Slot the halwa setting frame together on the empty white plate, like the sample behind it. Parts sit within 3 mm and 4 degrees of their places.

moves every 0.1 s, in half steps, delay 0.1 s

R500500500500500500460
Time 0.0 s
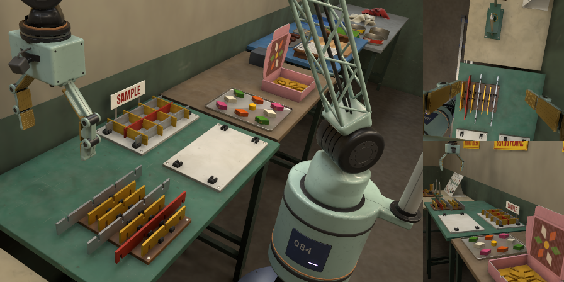C531 R430625444500600500415500552176e536496473

R503508508500500500460
R507520517500500500460
R513540536500500500460
R522562555500500500460
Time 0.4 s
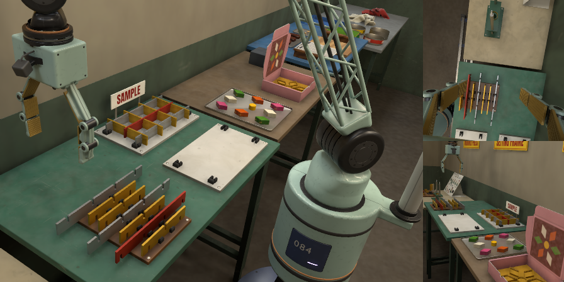C531 R431628446500600500415500552145e536496474

R528576571500500500460
R529582577500500500460
R529582577500500500460
R529584577500500500460
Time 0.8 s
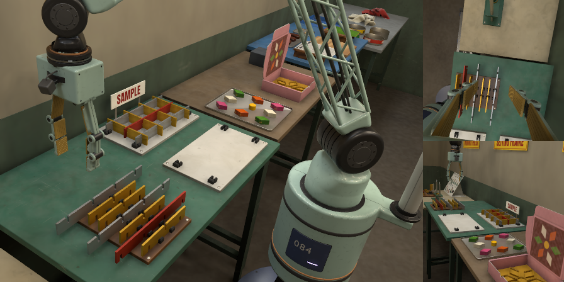C531 R437644460500600499415500552087e535496479

R529584575502500502460
R529586573502500502460
R526588565502500500467
R521590558
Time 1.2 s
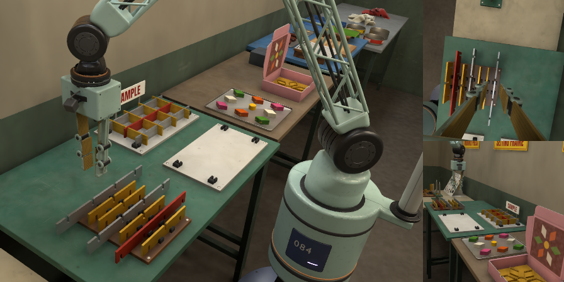C531 R443664477500600499415500552022e529499487

R516584540
R512570525
R505552509
R503534504
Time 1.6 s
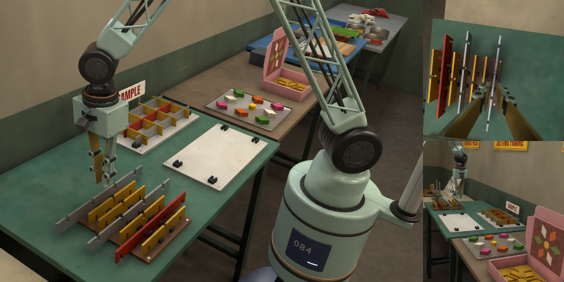C531 R446680483500600499415501552018e521504489

R500516500
R500506500
hold
hold
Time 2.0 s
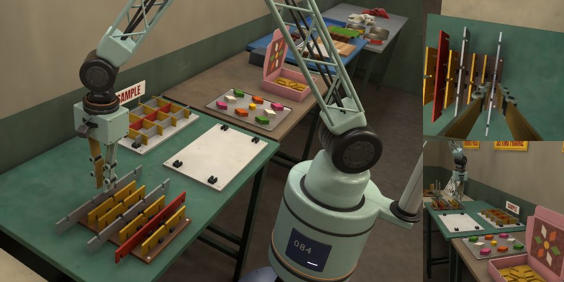C531 R446682484500600500415500552018e519505489

R498502500
R498512498
R500524498
R500530498
R500528500
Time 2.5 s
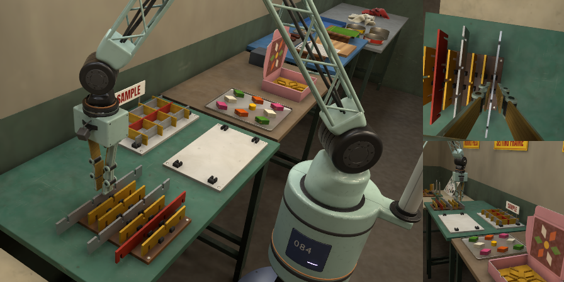C531 R446684483500600500415500552018e518506489

R500518500
R500508500
hold
R500502500500502500482
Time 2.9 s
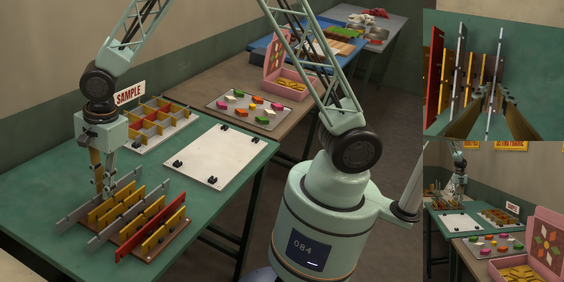C531 R446688483500600500415500552018e515509488

hold
hold
hold
hold
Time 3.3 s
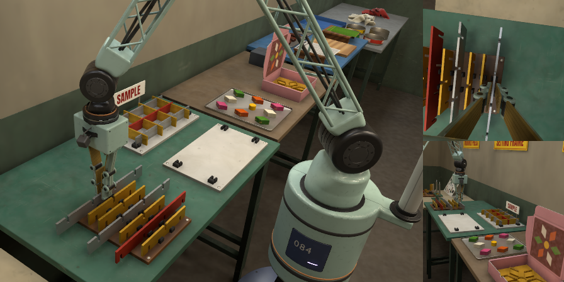C531 R446689483500600500415500553006e515509488

hold
R500496500
R500484500
R502468500
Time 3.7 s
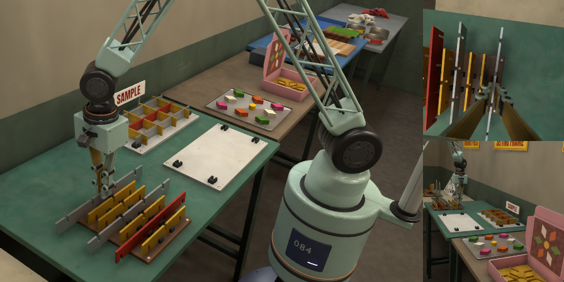C531 R446688483500600500415500553005e516508488

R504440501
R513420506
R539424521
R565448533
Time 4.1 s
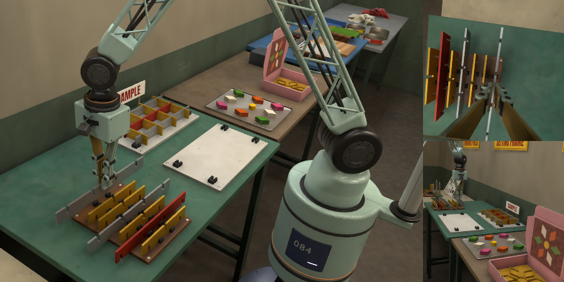C531 R447678484500600500415500553005e523503489

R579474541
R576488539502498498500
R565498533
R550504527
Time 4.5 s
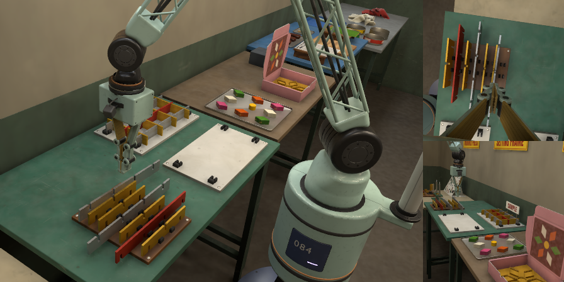C531 R461670491498600499415499552000e537494494

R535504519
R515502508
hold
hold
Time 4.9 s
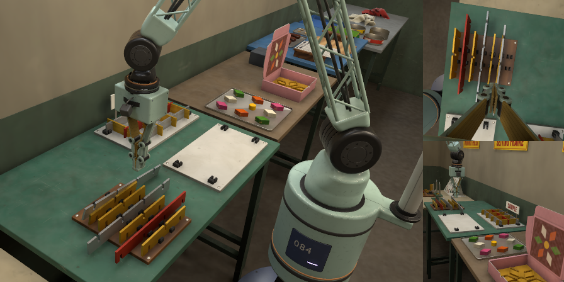C531 R469670495499600500415499552000e541492495

R495504493499500510518
R489508483499500520500
R482514470501500524500
R472522462501498522500
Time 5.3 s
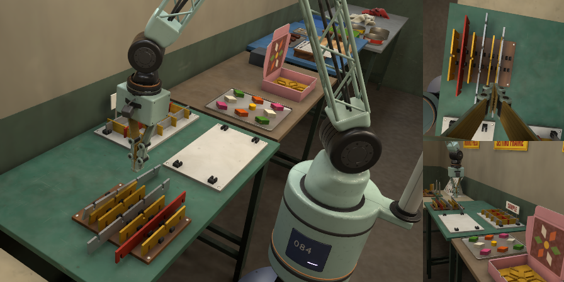C531 R468671494493600500415494552000e542491495

R473524466499498522500
R478522475499500522500
R488518486498500516500
R493512493
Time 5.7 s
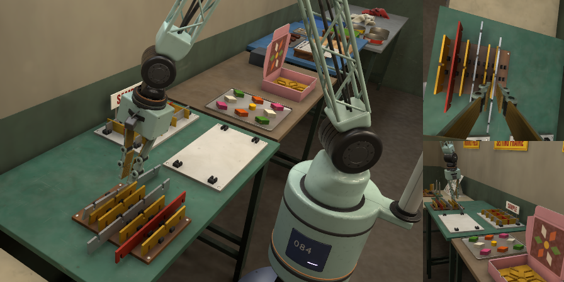C531 R463676487478598501416481551018e541492491

R498506500
hold
hold
hold
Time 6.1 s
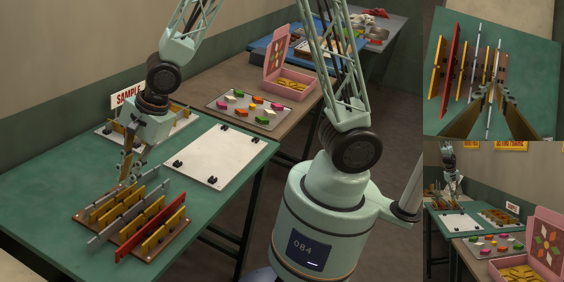C531 R462678486475597500417478551018e540492490

R495512497
R491522495
R489526496
R494520499
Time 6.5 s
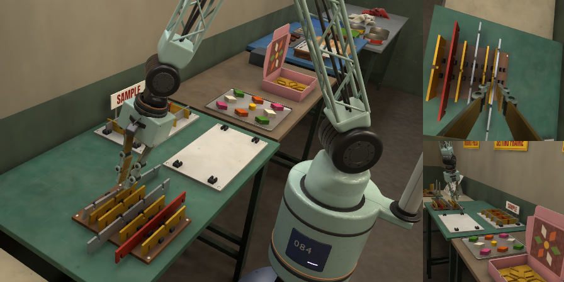C531 R461680486475597500417479552018e538494490

R496510501500498502500
R498506500
hold
hold
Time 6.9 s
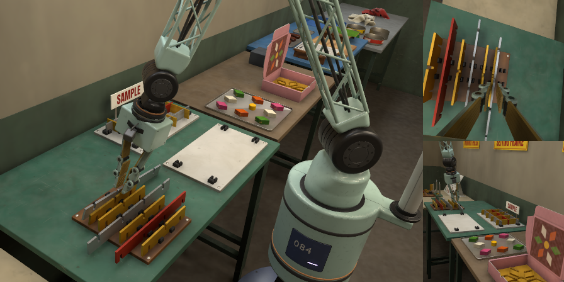C531 R460683486474597500417478551018e534495490

hold
R500500500500500500482
R500500500
hold
hold
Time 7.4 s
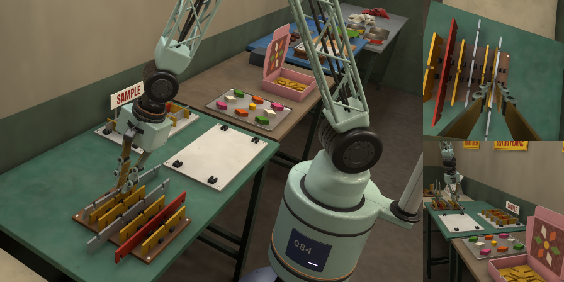C531 R460683486474597500417478551009e534495490

hold
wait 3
R502492500
R504484499500500498500
R510468501501502490500
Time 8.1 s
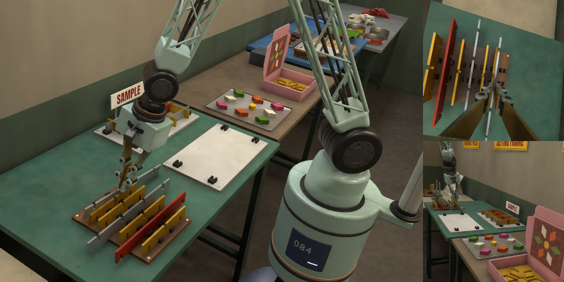C531 R460682486474597500417478551005e535495490

R515458504501502482500
R520456509500502476500
R523464517501502478500
R523476519499502476500
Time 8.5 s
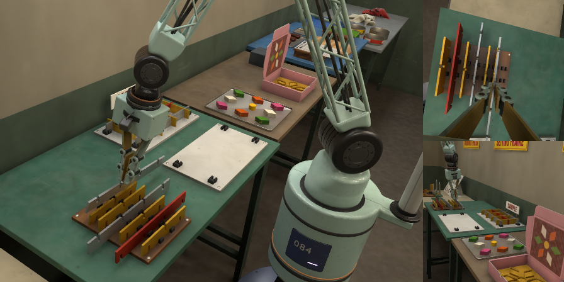C531 R463675486485599500415487551006e540492490

R519484519499502478500
R511492517500500486500
R507496509501500494500
R503498506
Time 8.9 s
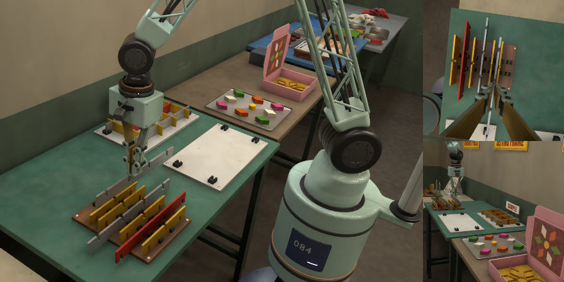C531 R467671490500600499415500552005e539493493

hold
hold
hold
B498500500
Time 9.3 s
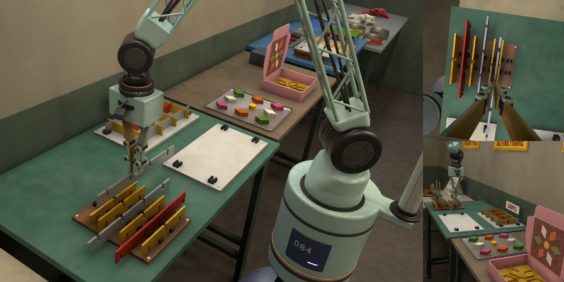C531 R467671491500600500415500552005e539493493

B491500500
B482500500
B471500500
B462500500
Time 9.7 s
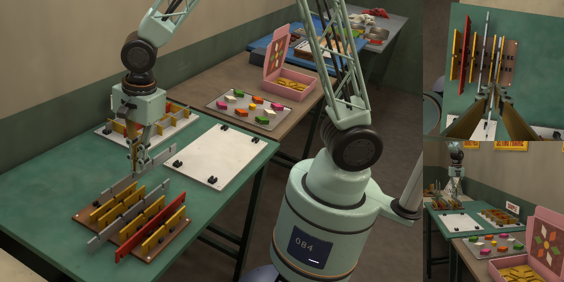C531 R470671496501600500415500552005e542493499

B453500500
B447500500
B441500500
B437500500
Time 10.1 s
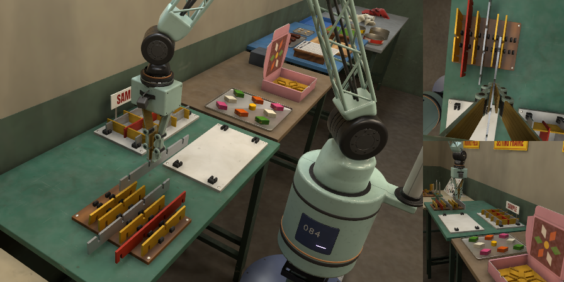C531 R480671512500600500415500552005e550493511

B434500500
B432500500
B432500500
B434500500
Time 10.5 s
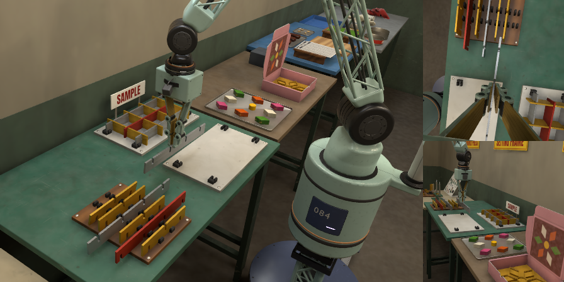C531 R494671535500600500415500552005e564493535

B438500500
B443500500
R500498500502500500500 B450500500
B457500500
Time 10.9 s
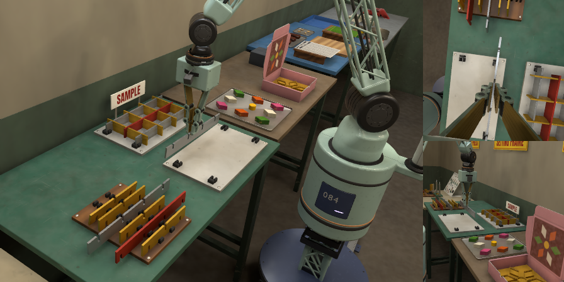C531 R507671557500600500415500552005e578493557

B465500500
R500500498 B474500500
B484500500
hold
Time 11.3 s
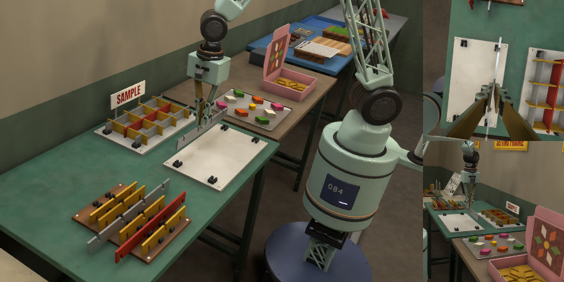C531 R515671568500600500415500552005e586493570

hold
hold
hold
hold
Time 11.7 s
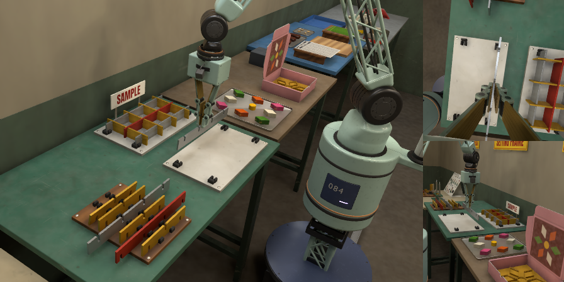C531 R515671569500600500415500552005e587493571

R500512498502500500500
R501528496
R501542496
R501544496502500500500
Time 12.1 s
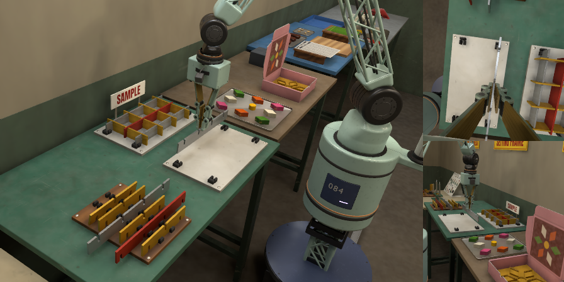C531 R515675568501600501415500552005e584494570

R500536498
R500526498
R502518500
R500520500500500500500
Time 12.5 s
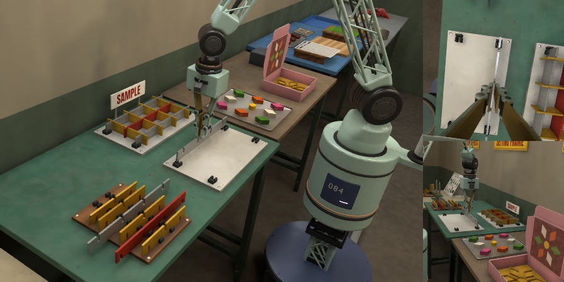C531 R515682568501600502415500553005e578498569

R500518500
R500516502
R500510500
R498506500500500500512
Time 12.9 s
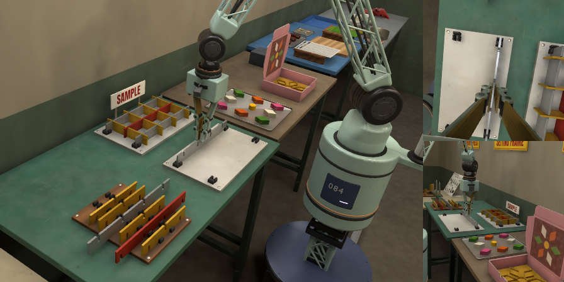C531 R515686568501600502415500552006e575500569

hold
hold
hold
R500498500
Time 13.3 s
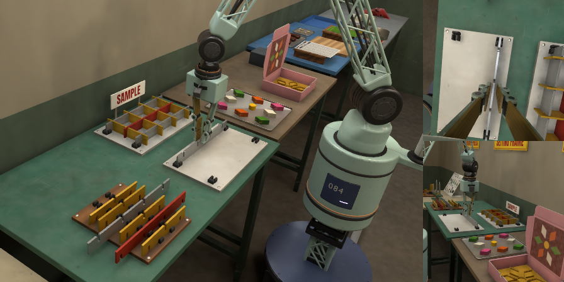C531 R515686568501600502415500553018e574500569

R500484500
R499466494
R488452471
R473450441
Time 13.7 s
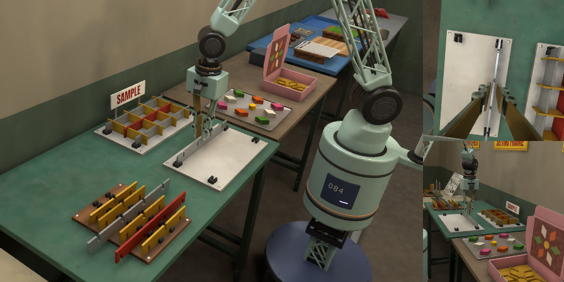C531 R515682567501600502415500553018e577499569

R461466415
R453482400
R450496394
R450502394
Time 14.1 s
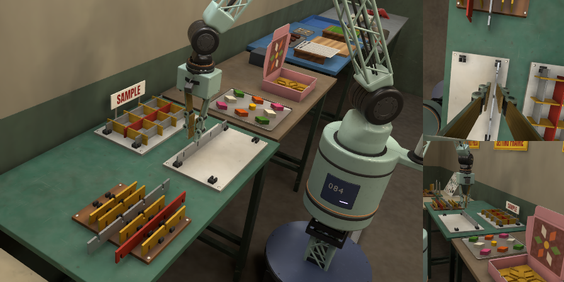C531 R506675549501600503415499553018e579498561

R450502394
R450502392
R452502392494500503500
R452504392
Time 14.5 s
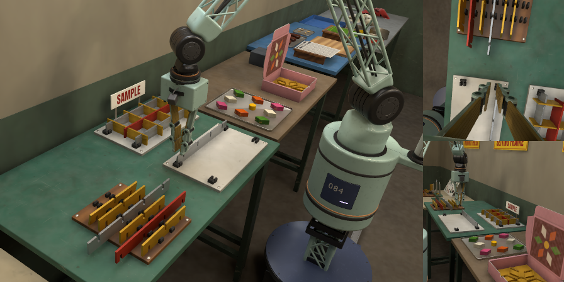C531 R496675527502600503415500553018e573504549

R450504394
R450504392
R450502394
R452502392
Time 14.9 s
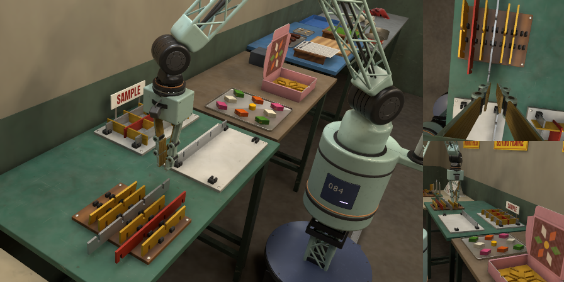C531 R486676506502600503415500553018e567511537

R450502392
R450504394
R453508400
R456512407
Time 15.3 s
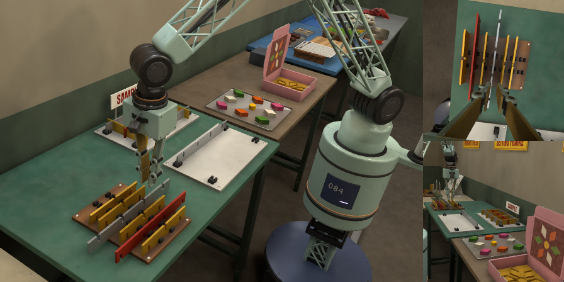C531 R476676484502600503415500553018e561520525

R465520426
R474528447
R486530472
R495524491
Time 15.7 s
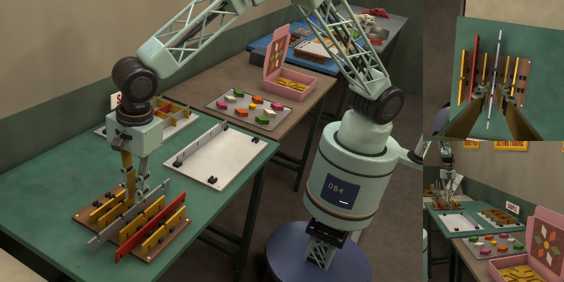C531 R470680470502600502415500553018e555530515

R500512502
R500506502496500503500
hold
hold
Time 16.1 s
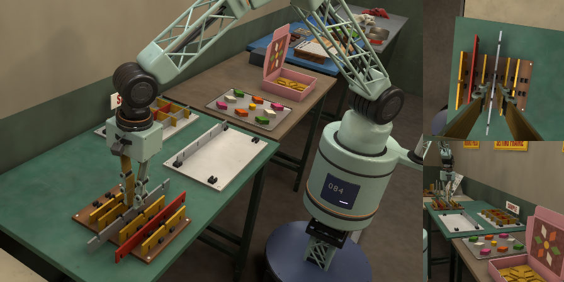C531 R469682469500600501415500553018e555531515

R500514500
R500526498500498500500
R500532498
R500528500
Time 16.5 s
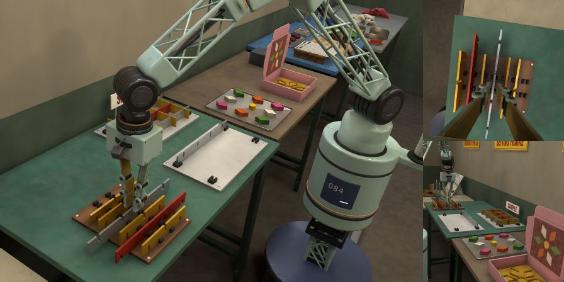C531 R469686469500600501415500552018e554532514

R500516500
R500508500
hold
R500500500500500500482
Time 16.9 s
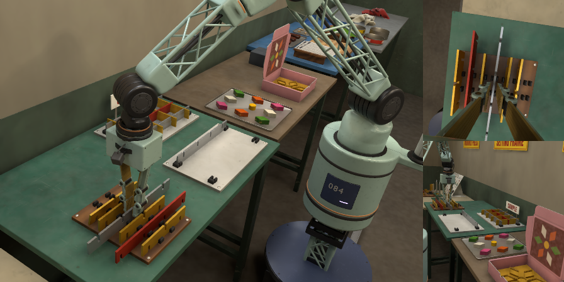C531 R469689469500600501414500552018e552534514

R500500500
hold
hold
R500498500
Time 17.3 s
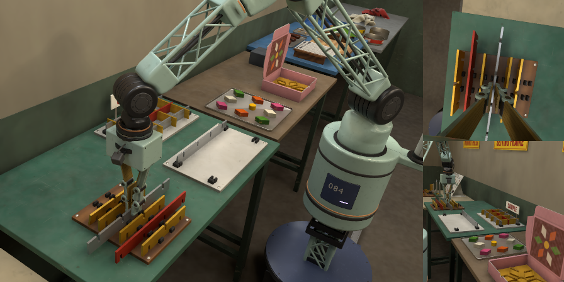C531 R469689469500600501415500552005e552534514

R500486500
R500466502
R505436507
R514418516
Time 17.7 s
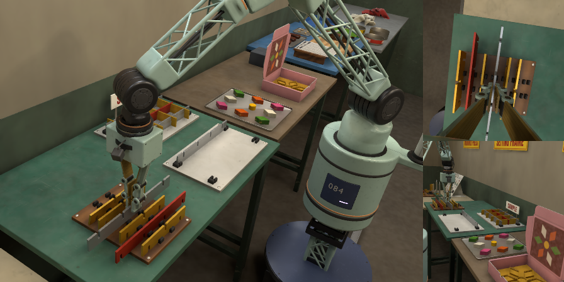C531 R469684469500600501414500552005e553532514

R538426539
R558450562
R570474577
R574486580
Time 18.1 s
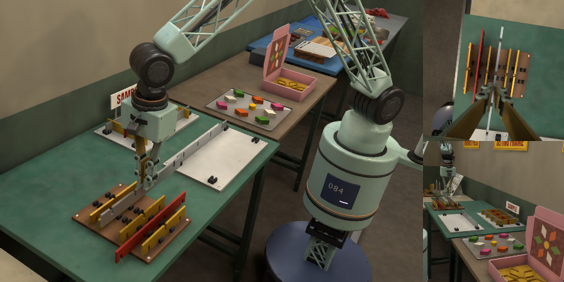C531 R478672479498600500414499552005e563520521

R577496582
R575498582
R574498580503502495500
R574498580
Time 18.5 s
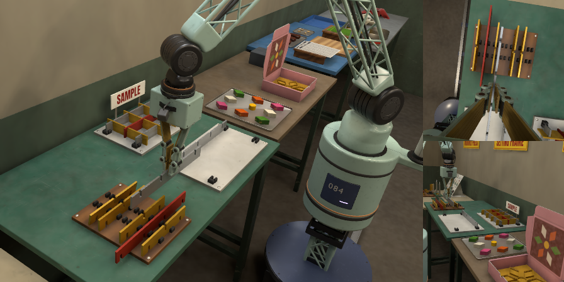C531 R494671496498600499415499552005e573508532

R576498580
R577498582
R575498582
R574498580
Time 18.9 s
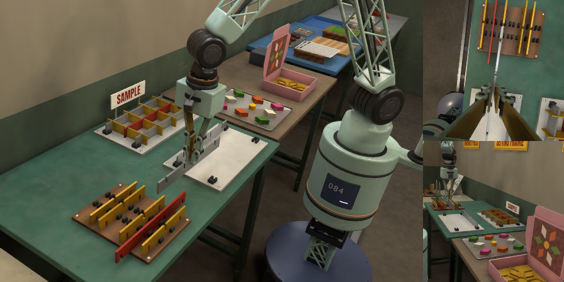C531 R509671513499600499415499552005e583499541

R574498580
R575498582
R573498582
R574498580
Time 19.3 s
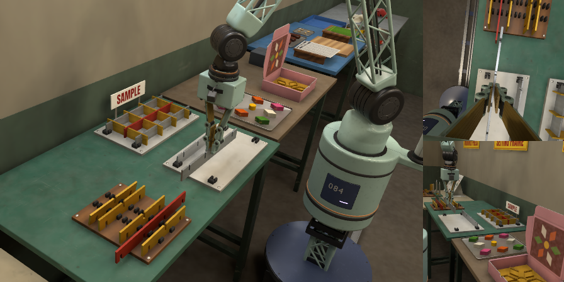C531 R525670529499600499415499552005e592492550

R576500580
R574504580
R567516573
R558528564
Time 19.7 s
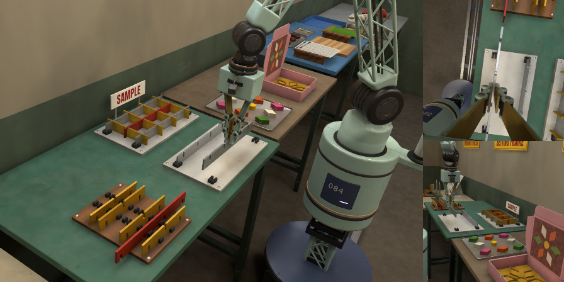C531 R541671546499600499415500552005e601487559

R539542543
R522546523
R507538507
R500524502
